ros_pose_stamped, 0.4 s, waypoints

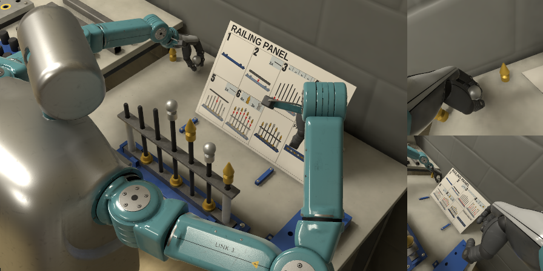R 453 -333 352, -6 16 -98, 96 30 -1, 27, tips 16 18 106, 16 76 108, 6 44 74. L 761 254 30, 7 -33 -94, -98 -20 0, 15, tips 15 -31 124, 24 -60 126, 7 -63 125. Base. Camera -216 -690 1117, 50 47 -73, 68 -73 0
right_pose: {position: {x: 0.4534, y: -0.3326, z: 0.3515}, orientation: {x: -0.592, y: -0.802, z: -0.046, w: 0.074}}
right_gripper: {position: 0.0273}
right_thumb: {thumb_x: 0.0163, thumb_y: 0.0176, thumb_z: 0.1063}
right_index: {index_x: 0.0161, index_y: 0.0761, index_z: 0.1080}
right_middle: {middle_x: 0.0063, middle_y: 0.0437, middle_z: 0.0740}
left_pose: {position: {x: 0.7606, y: 0.2540, z: 0.0301}, orientation: {x: 0.763, y: -0.623, z: 0.133, w: 0.107}}
left_gripper: {position: 0.0154}
left_thumb: {thumb_x: 0.0150, thumb_y: -0.0307, thumb_z: 0.1242}
left_index: {index_x: 0.0242, index_y: -0.0597, index_z: 0.1256}
left_middle: {middle_x: 0.0066, middle_y: -0.0626, middle_z: 0.1250}
base: {forward: 0.0000, left: 0.0000, turn_left: 0.000}

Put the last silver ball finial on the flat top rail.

right_pose: {position: {x: 0.4531, y: -0.3328, z: 0.3514}, orientation: {x: -0.592, y: -0.802, z: -0.046, w: 0.074}}
right_gripper: {position: 0.0274}
right_thumb: {thumb_x: 0.0162, thumb_y: 0.0175, thumb_z: 0.1063}
right_index: {index_x: 0.0160, index_y: 0.0760, index_z: 0.1080}
right_middle: {middle_x: 0.0063, middle_y: 0.0437, middle_z: 0.0742}
left_pose: {position: {x: 0.7119, y: 0.2249, z: 0.0891}, orientation: {x: 0.690, y: -0.702, z: 0.124, w: 0.123}}
left_gripper: {position: 0.0006}
left_thumb: {thumb_x: 0.0169, thumb_y: -0.0431, thumb_z: 0.1207}
left_index: {index_x: 0.0226, index_y: -0.0534, index_z: 0.1235}
left_middle: {middle_x: 0.0057, middle_y: -0.0566, middle_z: 0.1229}
base: {forward: -0.0002, left: 0.0000, turn_left: 0.000}
